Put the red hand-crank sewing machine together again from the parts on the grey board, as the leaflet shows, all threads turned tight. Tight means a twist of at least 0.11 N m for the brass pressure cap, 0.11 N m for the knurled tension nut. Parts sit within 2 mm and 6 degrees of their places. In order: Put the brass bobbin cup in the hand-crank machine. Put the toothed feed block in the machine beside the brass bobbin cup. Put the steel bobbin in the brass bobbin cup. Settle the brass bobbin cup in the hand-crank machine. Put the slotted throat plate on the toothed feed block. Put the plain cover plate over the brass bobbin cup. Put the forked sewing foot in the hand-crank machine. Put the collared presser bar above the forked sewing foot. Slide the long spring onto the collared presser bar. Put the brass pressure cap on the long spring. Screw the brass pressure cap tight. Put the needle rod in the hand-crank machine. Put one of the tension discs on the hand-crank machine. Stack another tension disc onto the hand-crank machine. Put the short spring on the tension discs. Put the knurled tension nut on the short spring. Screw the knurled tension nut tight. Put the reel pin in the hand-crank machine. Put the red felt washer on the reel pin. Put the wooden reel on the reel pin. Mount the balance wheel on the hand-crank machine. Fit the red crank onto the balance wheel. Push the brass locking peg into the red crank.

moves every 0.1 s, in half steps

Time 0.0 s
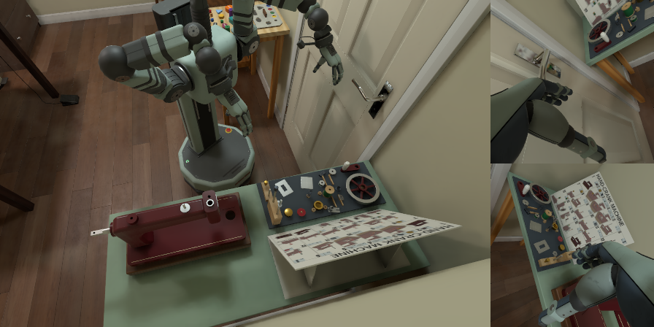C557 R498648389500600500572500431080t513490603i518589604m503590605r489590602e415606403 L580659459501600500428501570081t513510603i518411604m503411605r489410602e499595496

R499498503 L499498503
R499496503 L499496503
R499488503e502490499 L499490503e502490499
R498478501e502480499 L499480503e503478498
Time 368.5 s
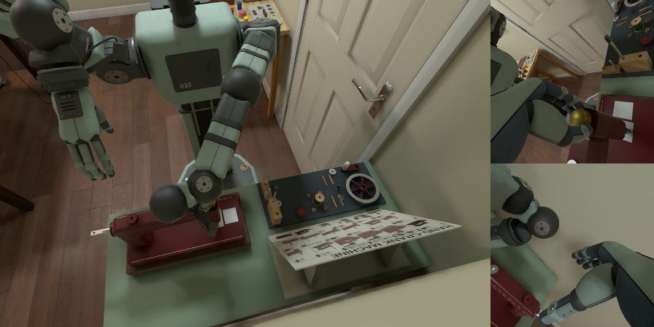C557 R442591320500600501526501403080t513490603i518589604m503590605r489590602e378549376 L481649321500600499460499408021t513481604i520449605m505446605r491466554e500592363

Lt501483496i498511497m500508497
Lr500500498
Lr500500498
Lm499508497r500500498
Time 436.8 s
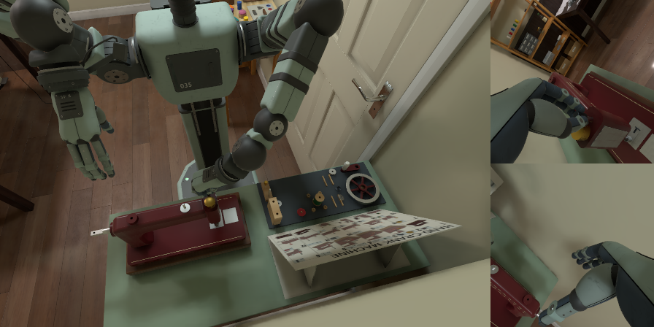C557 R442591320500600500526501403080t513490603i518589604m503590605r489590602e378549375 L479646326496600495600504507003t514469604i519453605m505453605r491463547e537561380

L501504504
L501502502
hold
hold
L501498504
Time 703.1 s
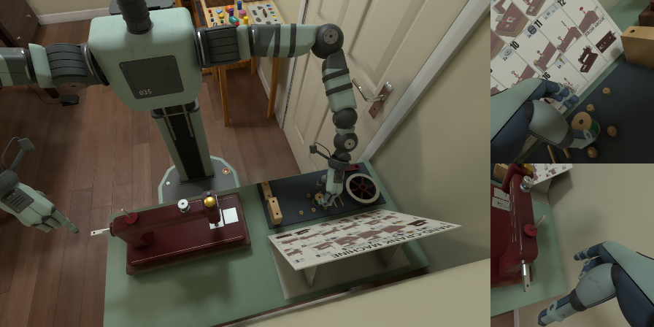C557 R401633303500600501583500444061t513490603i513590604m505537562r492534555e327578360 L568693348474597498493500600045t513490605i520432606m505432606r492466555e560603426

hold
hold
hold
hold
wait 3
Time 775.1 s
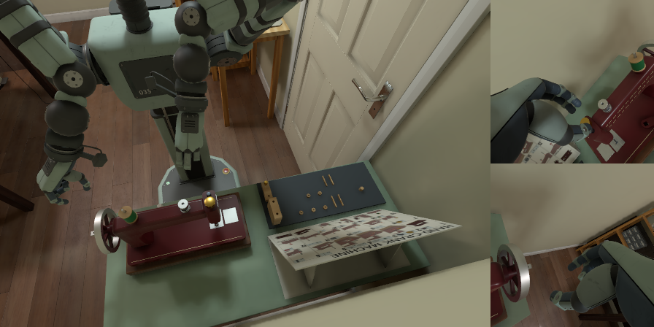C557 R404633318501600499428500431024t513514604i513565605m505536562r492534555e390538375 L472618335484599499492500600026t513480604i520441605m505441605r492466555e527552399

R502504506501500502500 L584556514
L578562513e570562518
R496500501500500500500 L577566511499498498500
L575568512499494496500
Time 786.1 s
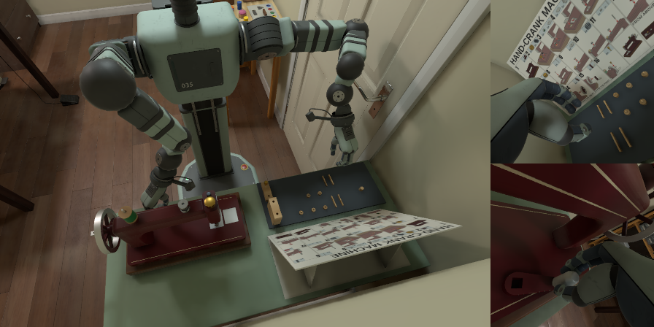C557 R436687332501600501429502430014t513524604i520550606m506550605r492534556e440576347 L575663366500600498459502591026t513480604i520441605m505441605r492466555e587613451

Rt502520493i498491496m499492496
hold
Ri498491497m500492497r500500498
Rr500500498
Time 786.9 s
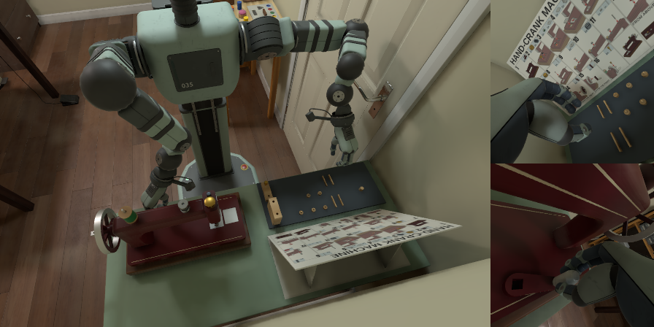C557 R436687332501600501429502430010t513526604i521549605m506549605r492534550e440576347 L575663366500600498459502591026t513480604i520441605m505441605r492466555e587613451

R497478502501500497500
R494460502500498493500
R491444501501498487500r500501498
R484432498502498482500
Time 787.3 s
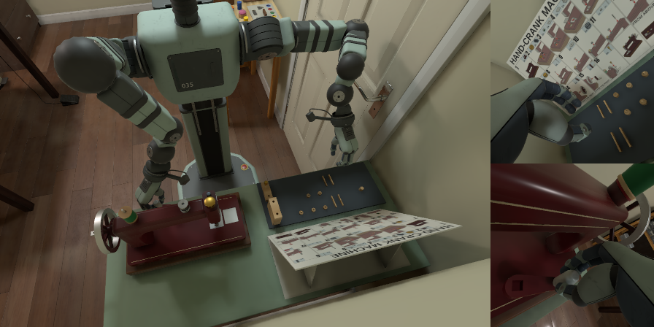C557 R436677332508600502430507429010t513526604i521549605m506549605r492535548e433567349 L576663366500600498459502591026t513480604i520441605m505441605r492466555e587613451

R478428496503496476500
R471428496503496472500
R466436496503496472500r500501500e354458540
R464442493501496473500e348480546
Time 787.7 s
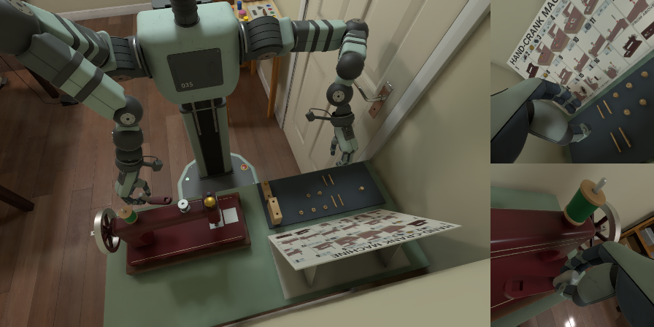C557 R430662330528596504435522427010t513526604i521549605m506550605r492535547e405554356 L575663366500600498459502591026t513480604i520441605m505441605r492466555e587613451

R460448491501496473500e350498556
R457456490503494472500
R456462491503494472500
R456470491502496474500
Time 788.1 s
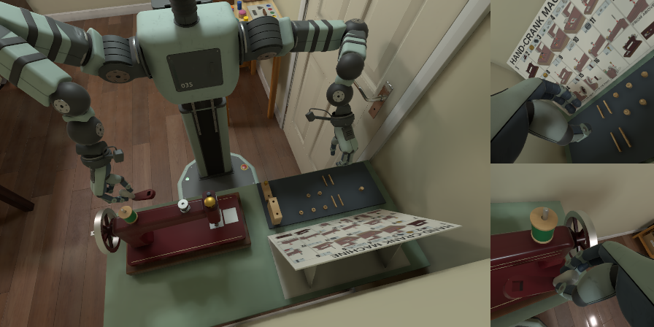C557 R421652327548588507444536425010t513526604i521549605m506550605r492536547e372557371 L575663366500600498459502591026t513480604i520441605m505441605r492466555e587613451

R461478492503496479500e406556550
R468484492501496483500e406596532
R470484491501496483500e401648520
R463488491502496482500e420672517
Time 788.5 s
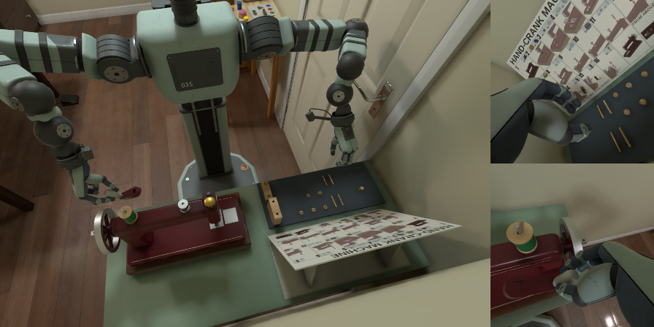C557 R414648325559580510452544424010t513526604i521549605m506550605r492536547e349579379 L575663366500600498459502591026t513480604i520441605m505441605r492466555e587613451

R457490493503498479500e450658522
R453492491503498476500
R453494491502496474500e488612525
R448500491502496474500e493580533
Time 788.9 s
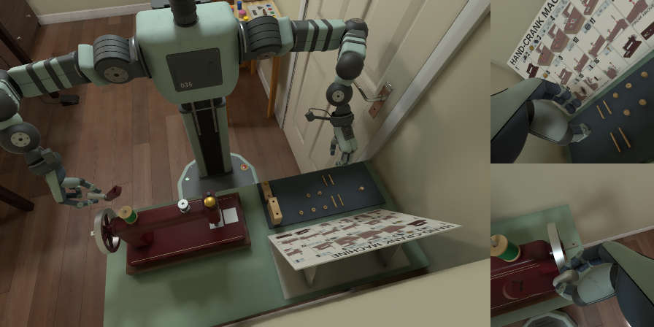C557 R404646322573567513464554424010t513526604i521549605m506550605r492536547e342611384 L575663366500600498459502591026t513480604i520441605m505441605r492466555e587613451

R443504490502496474500e496556534
R445510489501496473500e497536528
R446514488503496472500e498522526
R450522486501496473500e496504519
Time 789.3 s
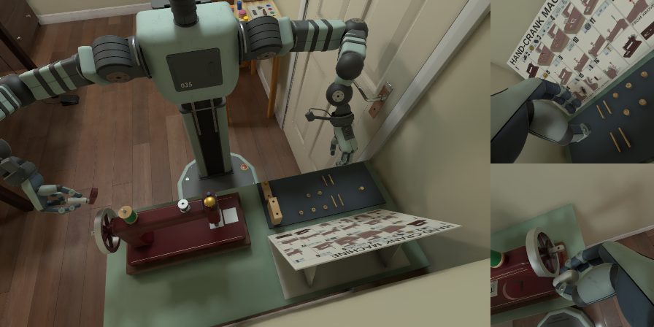C557 R392649320585550516479562424010t513526604i521549605m506550605r492536547e341620391 L575663366500600498459502591026t513480604i520441605m505441605r492466555e587613451

R453528483501496473500e496490512
R460536483502496474500e496482498
R468544478502496474500e500476486
R478550474501496473500
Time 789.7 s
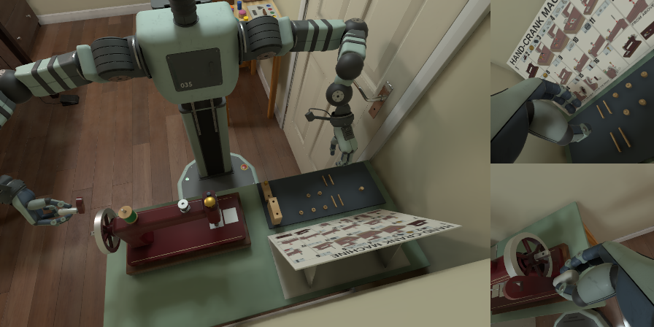C557 R384657315593531520495566425010t513527604i521549605m506550605r492536547e340617391 L575663366500600498459502591026t513480604i520441605m505441605r492466555e587613451

R486556468501498473500
R494546473502498477500
R499532484502500484500
R503526486501500490500
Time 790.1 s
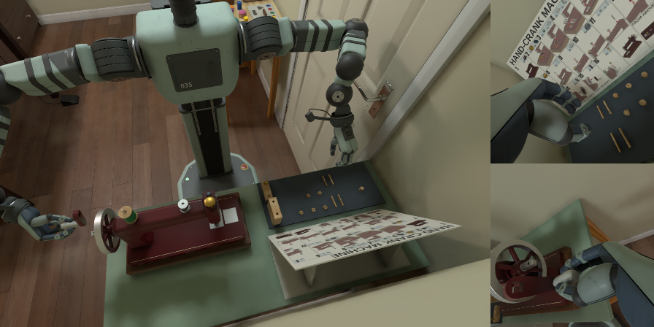C557 R382667309596517522506567426010t513527604i521549605m506550605r492536547e342610383 L575663365500600498459502591026t513480604i520441605m505441605r492466555e587613451

R503522486501500490500t503518494i497490496
R506522487499500488500
R509522484499500488500
R511522483501500490500
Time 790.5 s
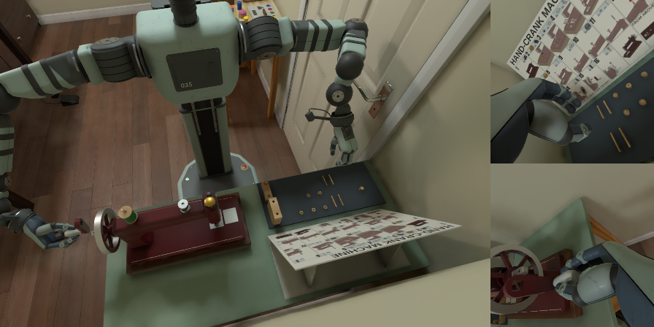C557 R384672305597509524512566426010t513526604i519550605m506550605r492536547e346609374 L575663366500600498459502591026t513480604i520441605m505441605r492466555e587613451

R512522485499500491500
R512522485499498491500
R513522487501498490500
R513526484502500492500
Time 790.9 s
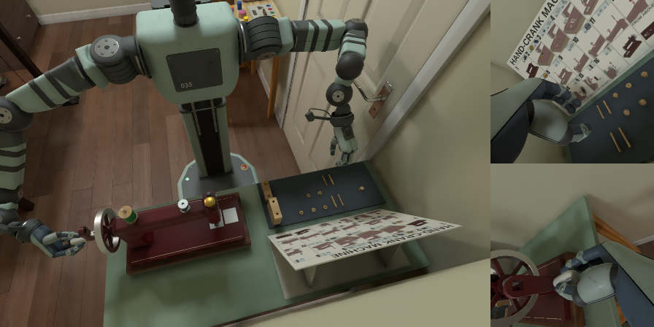C557 R387677302597502526518566427010t513526604i519550605m506550605r492536547e351618368 L575663366500600498459502591026t513480604i520441605m505441605r492466555e587613451

R513524484500500493500
R508512494
hold
hold
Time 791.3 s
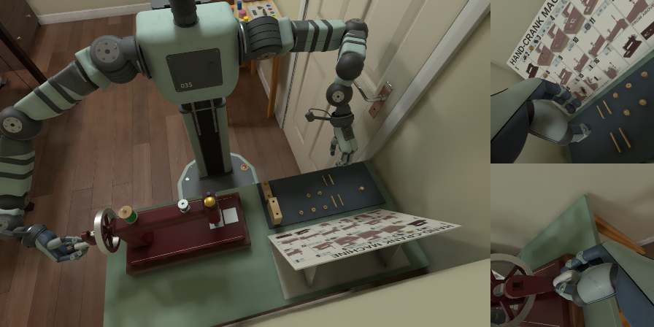C557 R388680300597499526520565427010t513526604i519550605m506550605r492536547e353625366 L575663366500600498459502591026t513480604i520441605m505441605r492466555e587613451

hold
R501498502
hold
R503498501
hold
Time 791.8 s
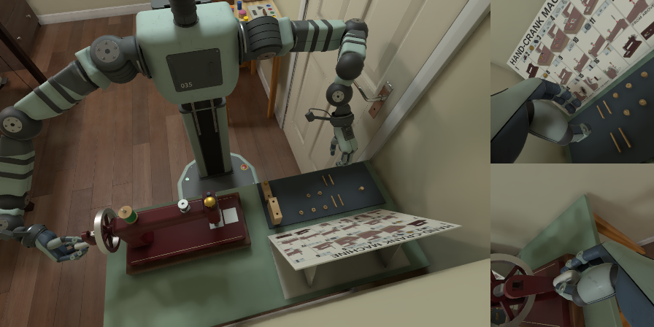C557 R388680300597499525520565427010t513526604i519550605m506550605r492536547e353625366 L575663366500600498459502591026t513480604i520441605m505441605r492466555e587613451

R504498502
hold
hold
R502494503502502496500
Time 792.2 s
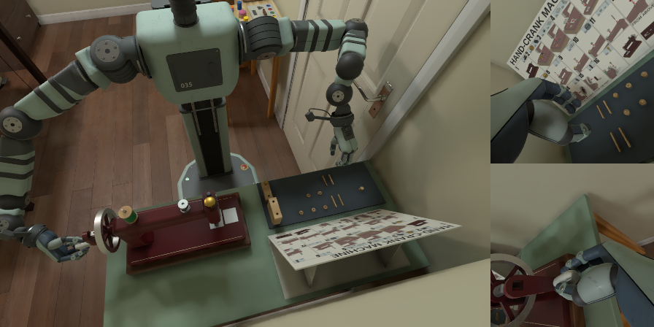C557 R389680300597499526520565427010t513526604i519550605m506550605r492536547e354624366 L575663366500600498459502591026t513480604i520441605m505441605r492466555e587613451

R504492507503506493500
R504492509503508493500
R503492508502506496500
R501496504501504497500
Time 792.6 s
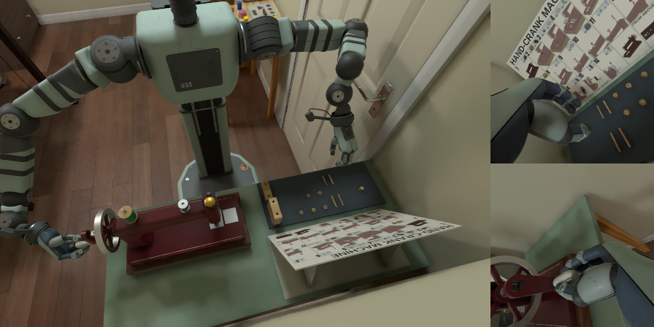C557 R389679301598495521519566427010t513526604i519550605m506550605r492536547e352623368 L575663366500600498459502591026t513480604i520441605m505441605r492466555e587613451

R501498502
hold
hold
hold
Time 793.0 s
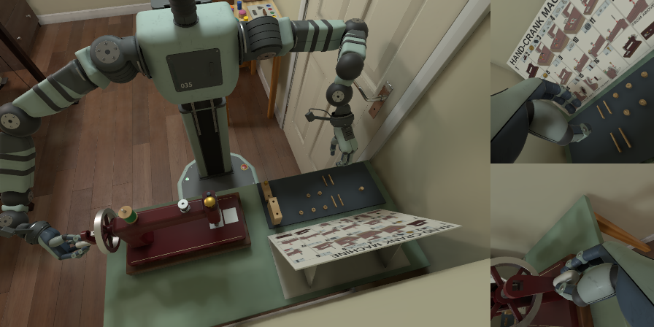C557 R390679300598494520519566427010t513526604i519550605m506550605r492536547e352624368 L575663366500600498459502591026t513480604i520441605m505441605r492466555e587613451

R505498504
R508498504499498503500
R508498504
R507498503
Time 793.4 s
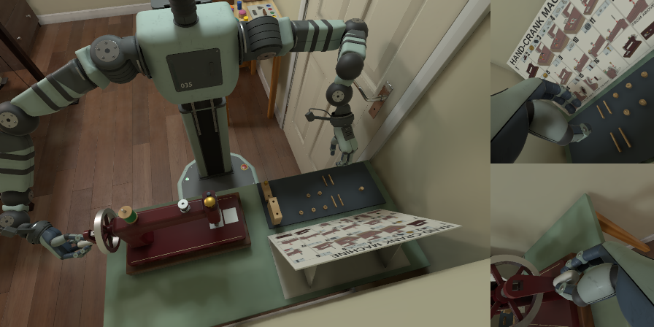C557 R391679301598495521519566427010t513526604i519550605m506550605r492536547e351623368 L575663366500600498459502591026t513480604i520441605m505441605r492466555e587613451

R507498503
hold
R505498504
R505498504
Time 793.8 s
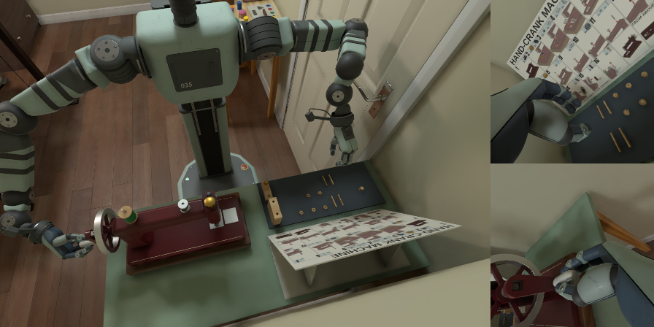C557 R392679301598495521519566427010t513526604i519550605m506550605r492536547e351622368 L575663366500600498459502591026t513480604i520441605m505441605r492466555e587613451

R508498504
R511498505
R511498505
R511498505
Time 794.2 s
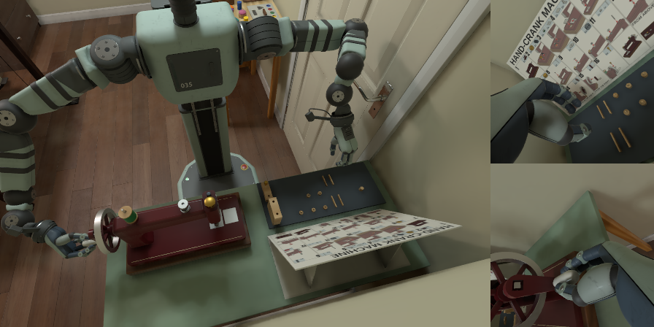C557 R394679302598495521519566427010t513526604i519550605m506550605r492536547e351621368 L575663366500600498459502591026t513480604i520441605m505441605r492466555e587613451

R511498505
R511496505
R511496505
R511498505
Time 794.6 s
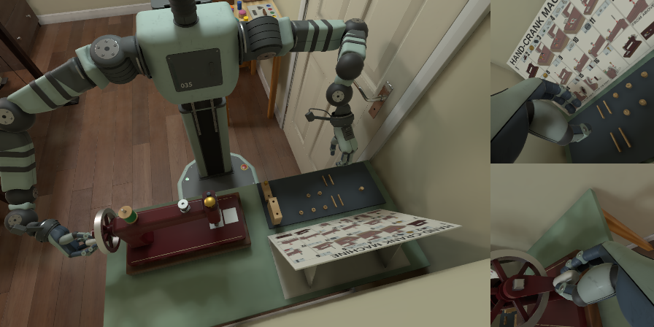C557 R396679302598495521519566427010t513526604i519550605m506550605r492536547e351620368 L575663366500600498459502591026t513480604i520441605m505441605r492466555e587613451

R511498505
R508498504
R507498503
R505498504
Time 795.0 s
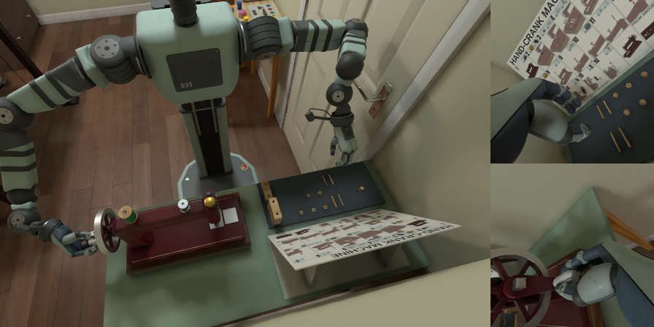C557 R398679303598495521519566427010t513526604i519550605m506550605r492536547e350619368 L575663366500600498459502591026t513480604i520441605m505441605r492466555e587613451

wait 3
R501498502
Rt501509497i499495498m500496498
Rt501500500i500499500m500499500
Rt500499500i500501500m500501500
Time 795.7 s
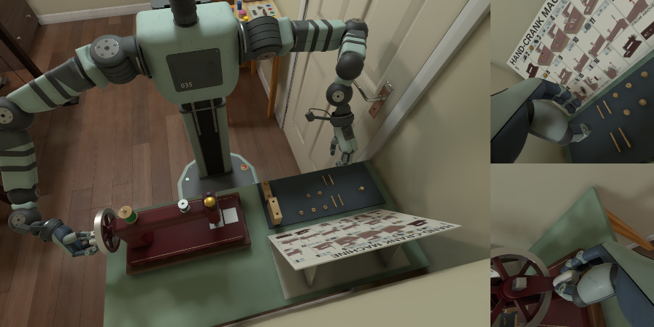C557 R398679303598495521519566427013t513525604i520551606m506550605r492536547e350619368 L575663366500600498459502591026t513480604i520441605m505441605r492466555e587613451

hold
Rt500500499i500501500m500501500
Rt500499500i500501500m500501500
Rt500495500i499505500m500505500
Rt500494500i500508499m500508499r500499504
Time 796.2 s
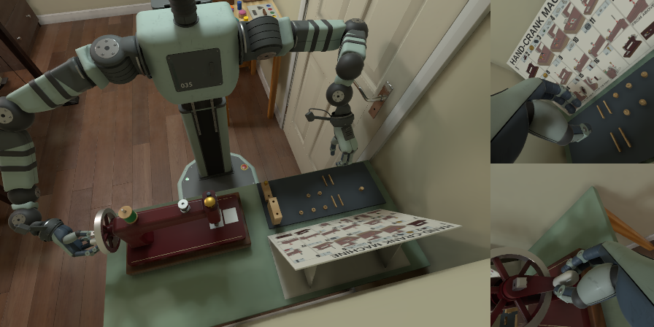C557 R398679303598495521519566427019t513522604i519554606m506554605r492536547e350619368 L575663366500600498459502591026t513480604i520441605m505441605r492466555e587613451

Rt500496501i500506500m500507500r500498505
Rt500499500m500504500r500498506
R496498501m500501500r500499504
R490498499t500501500m500499500r500500503
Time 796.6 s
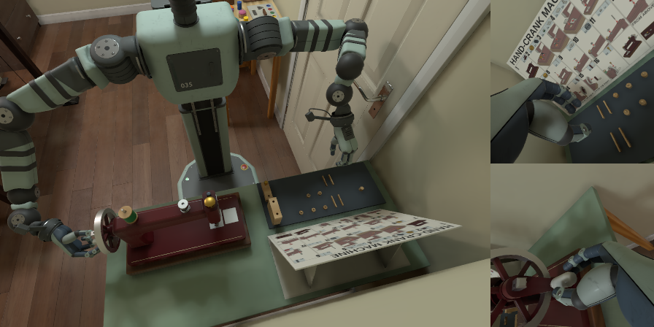C557 R398679302598495521519566427027t513520604i520559606m506559605r492534554e350619368 L575663366500600498459502591026t513480604i520441605m505441605r492466555e587613451

R482498498r500500502
R473498496
R469500494
R471498493
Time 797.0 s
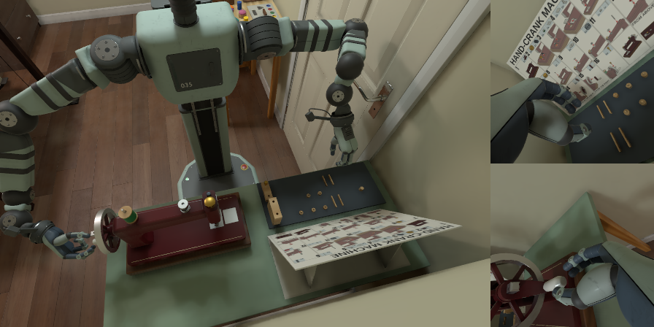C557 R392679301598495521519566427026t513520604i520559606m506558605r492534555e351622368 L575663366500600498459502591026t513480604i520441605m505441605r492466555e587613451

R481498496
R491498501
hold
hold
hold
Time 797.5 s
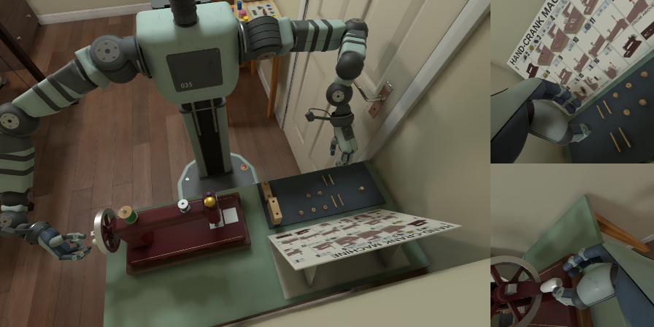C557 R390679301598495521519566427026t513520604i520559606m506558605r492534555e352623368 L575663366500600498459502591026t513480604i520441605m505441605r492466555e587613451

R503476505496498501500t500499500m500501500
R507452507494496502500
R509438511493494504500
R512430514491492504500e474446529
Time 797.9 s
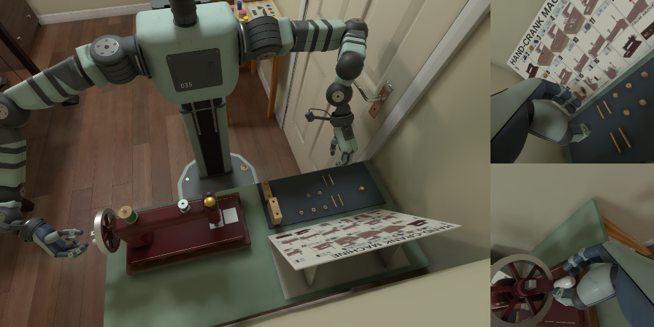C557 R391670301597498524520563425027t513519604i520559606m506559605r492534555e349615370 L575663366500600498459502591026t513480604i520441605m505441605r492466555e587613451

R514426514489490505500e477458537
R518426517489488505500
R518426517487488506500
R525418519484486506500
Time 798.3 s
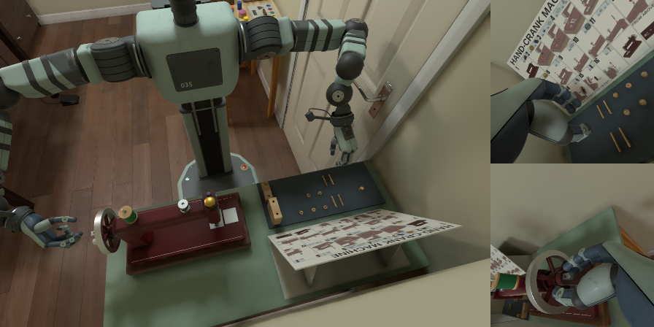C557 R394654305595504531523557421027t513519604i520559606m506559605r492534555e344608378 L575663366500600498459502591026t513480604i520441605m505441605r492466555e587613451

R535408524481482508500
R545406532478478510500
R553410537478478510500
R564426542478478510500
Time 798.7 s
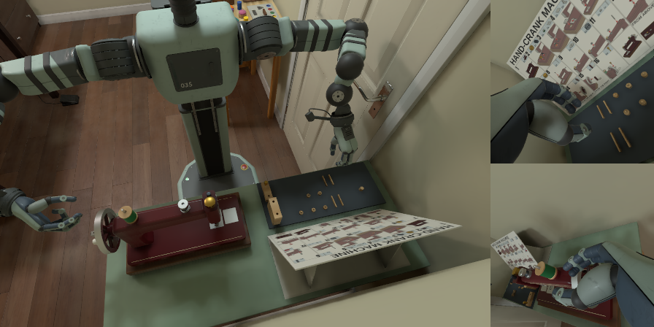C557 R404635311589516543532546417027t513519604i520559606m506559605r492534555e342607382 L575663366500600498459502591026t513480604i520441605m505441605r492466555e587613451

R573444545476478511500
R582466547475478509500
R588486549473476511500
R588504549473476511500
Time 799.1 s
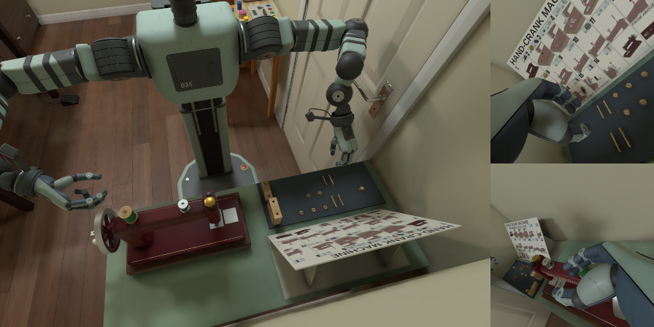C557 R421628322578533553543533416027t513519604i520559606m506559605r492534555e343605382 L575663366500600498459502591026t513480604i520441605m505441605r492466555e587613451

R586518546473476511500
R583530546473478511500
R580538545473478511500
R578542544473478511500
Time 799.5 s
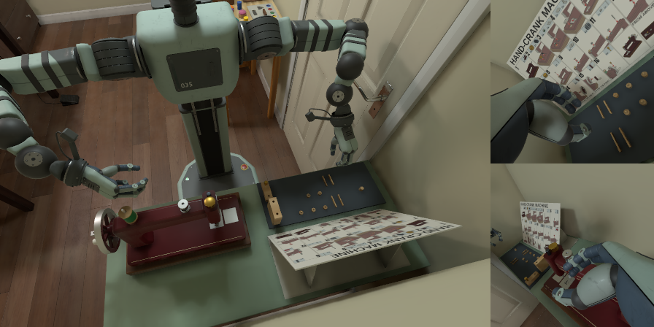C557 R440634332565550557556520420027t513519604i520559606m506559605r492534555e345600376 L575663366500600498459502591026t513480604i520441605m505441605r492466555e587613451

R575544544473478511500
R573546545473476511500
R573546545473476511500
R573546545473478511500
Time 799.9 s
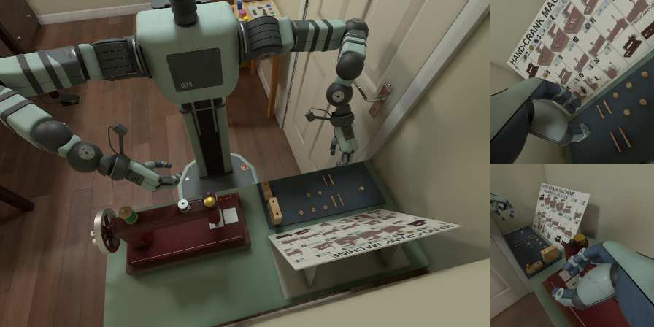C557 R456645341549567556569510428027t513519604i520559606m506559605r492534555e354593364 L575663366500600498459502591026t513480604i520441605m505441605r492466555e587613451

R575548548473478511500
R577548550473478511500
R577546550473478511500
R579546551473478511500
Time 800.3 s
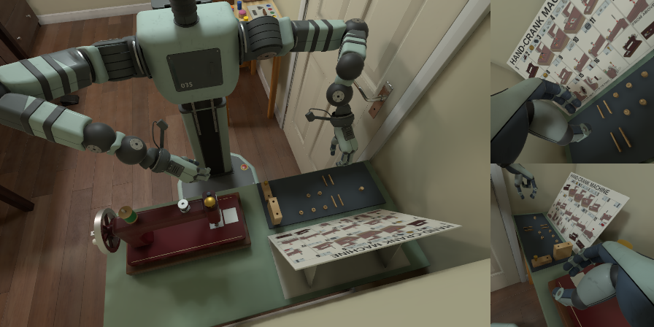C557 R473657352533581549580503440027t513519604i520559606m506559605r492534555e372587348 L575663366500600498459502591026t513480604i520441605m505441605r492466555e587613451

R580548548473478511500e623498440
R582550544473478511500e631506448
R583550538476480511500e636508462
R583552531478482510500
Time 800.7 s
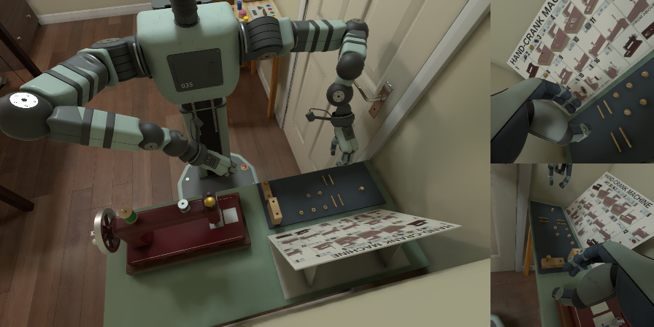C557 R492668361519591536589500455027t513519604i520559606m506559605r492534555e402588337 L575663366500600498459502591026t513480604i520441605m505441605r492466555e587613451

R582556522478482507500
R583556512480482506500
R580556502483486507500
R574552496484488506500
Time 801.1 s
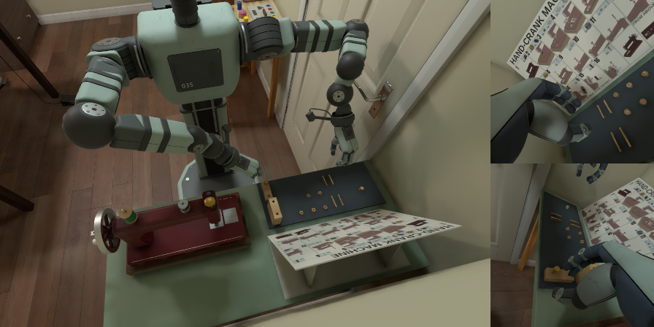C557 R510682364509596525594499467027t513519604i520559606m506559605r492534555e429594337 L575663366500600498459502591026t513480604i520441605m505441605r492466555e587613451

R561546491488490503500
R545536492492492503500
R531526492494496502500
R517514493496498501500
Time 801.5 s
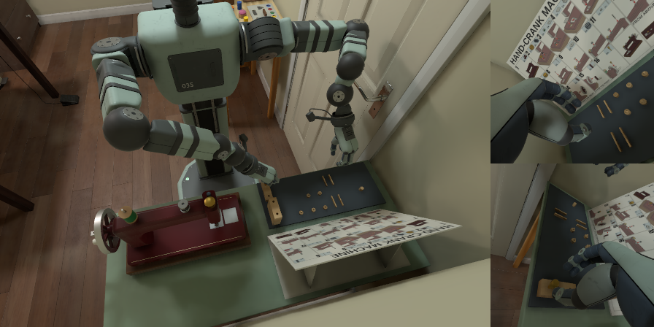C557 R522690362505598518596500473027t513519604i520559606m506559605r492534555e441599340 L575663366500600498459502591026t513480604i520441605m505441605r492466555e587613451

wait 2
R497498502
hold
R497498502
R494498502
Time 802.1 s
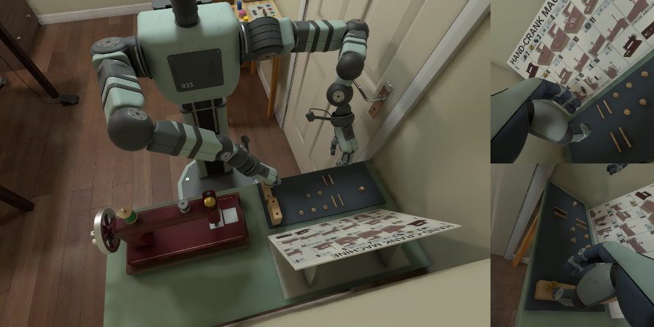C557 R523691362505598518596500473027t513519604i520559606m506559605r492534555e442600340 L575663366500600498459502591026t513480604i520441605m505441605r492466555e587613451

hold
hold
hold
R498510504501500502500
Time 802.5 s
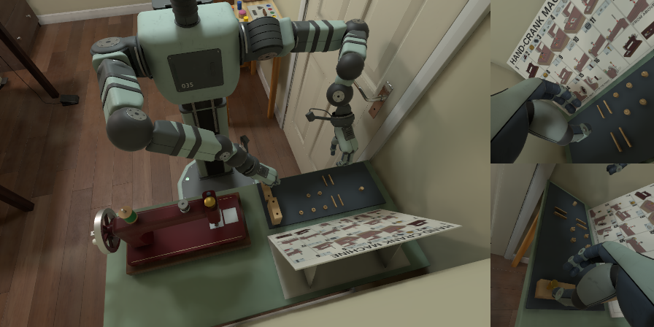C557 R522691362505598518596500473027t513519604i520559606m506559605r492534555e442600340 L575663366500600498459502591026t513480604i520441605m505441605r492466555e587613451

R498520508
R499524506501500502500
R498524504
R497520502e502524499
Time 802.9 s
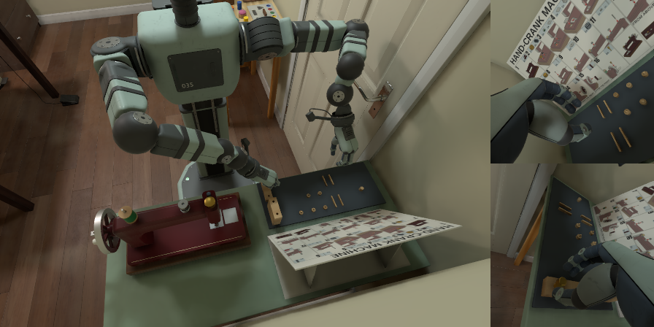C557 R522696363504598519596501473027t513519604i520559606m506559605r492534555e444603341 L575663366500600498459502591026t513480604i520441605m505441605r492466555e587613451

R498514501
hold
R497500502
hold
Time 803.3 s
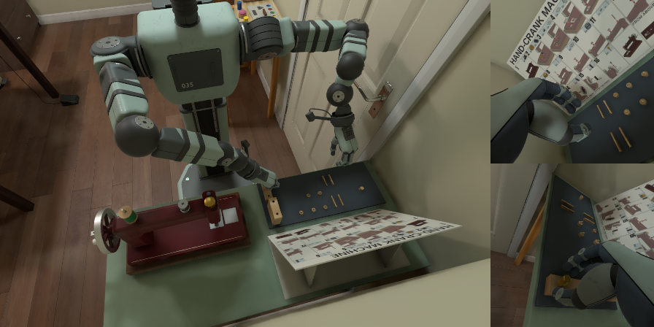C557 R522698363504598519596501473027t513519604i520559606m506559605r492534555e444606341 L575663366500600498459502591026t513480604i520441605m505441605r492466555e587613451

hold
Rt500502500i500497499m500499500
Rt500505500i500494500m500496500
hold
Rt500505500i500495500m500496500
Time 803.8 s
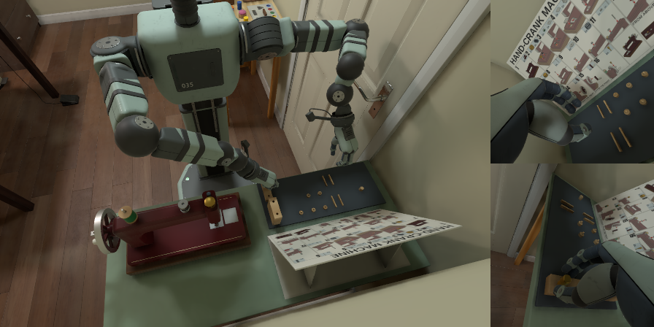C557 R522698363504598519596501473019t513523604i520554606m506556605r492534555e443606341 L575663366500600498459502591026t513480604i520441605m505441605r492466555e587613451

Rt500504500i500494500m500496500
Rt500504500i500494500m500496500
Rt500504500i500494500m500496500
Rt500504500i500494499m500495500
